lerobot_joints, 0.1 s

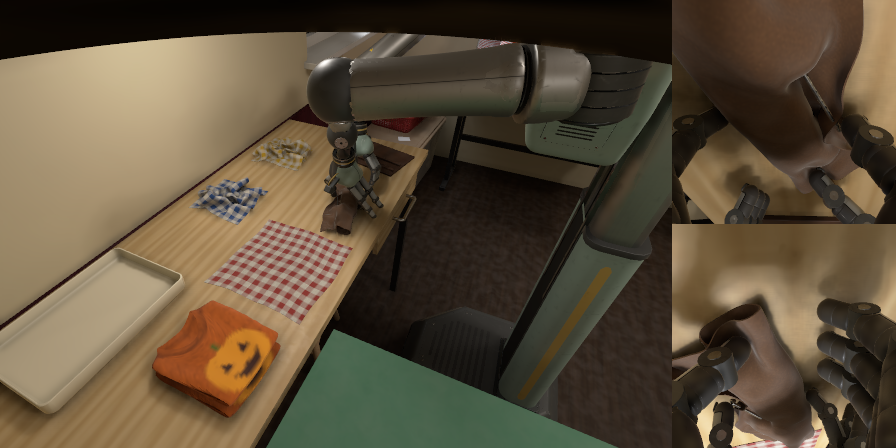R joints 88 20 -121 81 -51 21 -31, 510 -71 807, -22 25 -94, -97 -11 20, 45, tips 0 -32 145, 23 30 147, 0 30 147, -23 31 147. L joints 85 18 -114 89 -52 -1 -30, 514 22 804, 1 -21 -98, 98 -17 5, 75, tips 0 49 145, 23 -102 129, 0 -44 147, -23 -98 133. Torso joints 765. Base. Camera 173 842 1446, 32 -70 -64, -91 -42 1
{"right_j1.pos": 87.8, "right_j2.pos": 20.2, "right_j3.pos": -121.0, "right_j4.pos": 80.9, "right_j5.pos": -50.9, "right_j6.pos": 20.9, "right_j7.pos": -31.4, "right_grip.pos": 35, "right_thumb_x.pos": 0.0, "right_thumb_y.pos": -32.0, "right_thumb_z.pos": 144.7, "right_index_x.pos": 23.0, "right_index_y.pos": 30.1, "right_index_z.pos": 146.8, "right_middle_x.pos": 0.0, "right_middle_y.pos": 30.2, "right_middle_z.pos": 146.5, "right_ring_x.pos": -23.0, "right_ring_y.pos": 30.5, "right_ring_z.pos": 146.6, "left_j1.pos": 84.5, "left_j2.pos": 18.4, "left_j3.pos": -114.2, "left_j4.pos": 89.1, "left_j5.pos": -52.3, "left_j6.pos": -1.3, "left_j7.pos": -30.2, "left_grip.pos": 60, "left_thumb_x.pos": 0.0, "left_thumb_y.pos": 48.9, "left_thumb_z.pos": 144.7, "left_index_x.pos": 23.0, "left_index_y.pos": -102.4, "left_index_z.pos": 129.4, "left_middle_x.pos": 0.0, "left_middle_y.pos": -44.1, "left_middle_z.pos": 146.7, "left_ring_x.pos": -23.0, "left_ring_y.pos": -98.0, "left_ring_z.pos": 133.2, "t1.pos": 764.9, "forward.pos": 0.0, "left.pos": 0.0, "turn_left.pos": 0.0}

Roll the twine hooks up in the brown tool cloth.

{"right_j1.pos": 87.7, "right_j2.pos": 20.0, "right_j3.pos": -121.1, "right_j4.pos": 80.5, "right_j5.pos": -51.0, "right_j6.pos": 21.1, "right_j7.pos": -31.5, "right_grip.pos": 38, "right_thumb_x.pos": 0.0, "right_thumb_y.pos": -34.1, "right_thumb_z.pos": 145.1, "right_index_x.pos": 23.0, "right_index_y.pos": 30.2, "right_index_z.pos": 146.9, "right_middle_x.pos": 0.0, "right_middle_y.pos": 29.9, "right_middle_z.pos": 146.8, "right_ring_x.pos": -23.0, "right_ring_y.pos": 30.0, "right_ring_z.pos": 146.7, "left_j1.pos": 84.4, "left_j2.pos": 19.0, "left_j3.pos": -113.9, "left_j4.pos": 89.9, "left_j5.pos": -52.4, "left_j6.pos": -2.1, "left_j7.pos": -28.7, "left_grip.pos": 59, "left_thumb_x.pos": 0.0, "left_thumb_y.pos": 47.9, "left_thumb_z.pos": 144.7, "left_index_x.pos": 23.0, "left_index_y.pos": -102.9, "left_index_z.pos": 128.7, "left_middle_x.pos": 0.0, "left_middle_y.pos": -45.7, "left_middle_z.pos": 146.8, "left_ring_x.pos": -23.0, "left_ring_y.pos": -103.0, "left_ring_z.pos": 129.2, "t1.pos": 764.8, "forward.pos": 0.0, "left.pos": 0.0, "turn_left.pos": 0.0}
